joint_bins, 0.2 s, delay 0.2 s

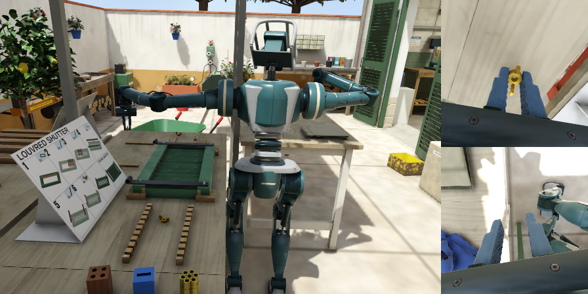R joints 92 73 -72 124 103 -107 -50, 347 -306 169, 0 0 -100, -98 -22 0, 31. L joints 121 100 -113 53 -98 93 149, 217 768 55, 0 0 -100, -26 97 0, 17. Torso joints 351. Base. Camera -1475 186 569, 94 3 -34, 4 -100 3

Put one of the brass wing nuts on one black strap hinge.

127 128 128 128 127 129 127 71 139 133 134 150 119 145 83 0 129 128 128 128
